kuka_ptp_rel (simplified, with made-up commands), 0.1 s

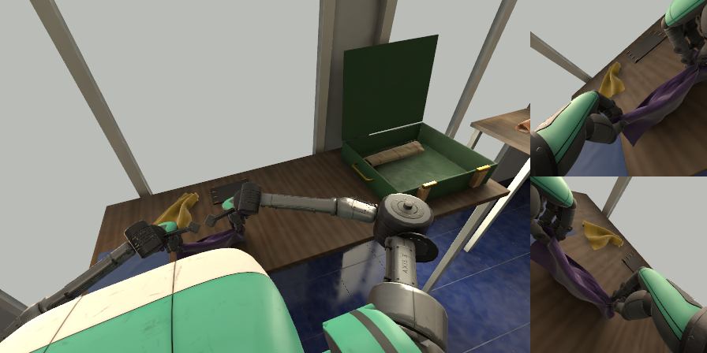R joints 95 48 -87 109 -121 65 -129, 553 -102 90, 1 1 -100, 96 27 2, 0, tips 13 38 125, 23 49 125, 2 52 126, -13 47 122, -28 49 109. L joints 81 41 -73 113 46 -85 66, 532 80 87, 1 0 -100, -100 3 -1, 0, tips 18 -47 121, 22 -60 126, 4 -54 124, -12 -52 122, -27 -54 109. Torso joints 225. Base. Camera 27 -83 700, 75 -19 -63, -30 -95 -8

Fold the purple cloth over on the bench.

R: PTP_REL {A1 0.68, A2 0.47, A3 0.42, A4 1.32, A5 0.16, A6 1.64, A7 1.66}
L: PTP_REL {A1 0.72, A2 0.26, A3 0.50, A4 0.34, A5 1.34, A6 0.02, A7 -1.26}
